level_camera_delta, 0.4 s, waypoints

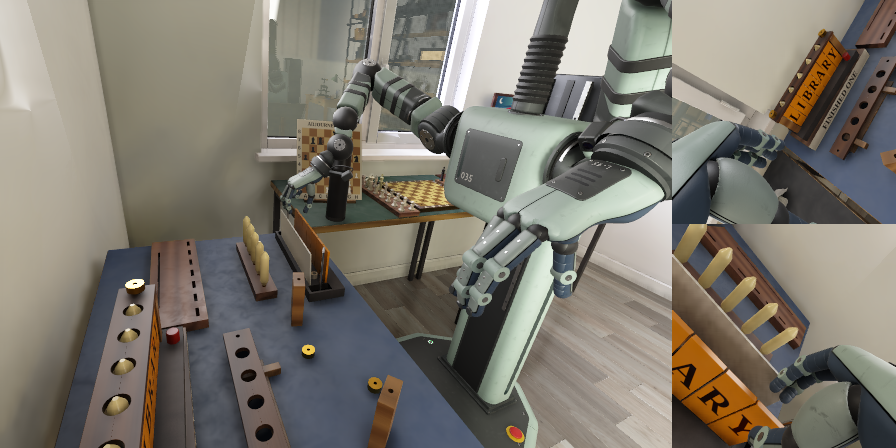R -69 351 854, -8 100 -3, -93 -8 -35, 32, tips 13 17 105, 20 61 106, 5 62 106, -8 33 58. L 169 153 241, -1 100 0, 98 1 17, 81, tips 13 10 103, 18 -89 104, 3 -89 105, -11 -90 102. Base. Camera 463, 4 41 91, 99 -10 0

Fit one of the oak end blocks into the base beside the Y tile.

R507468439500505498501t500500500i500500500m500499500r500500498 L500500500 B500500500
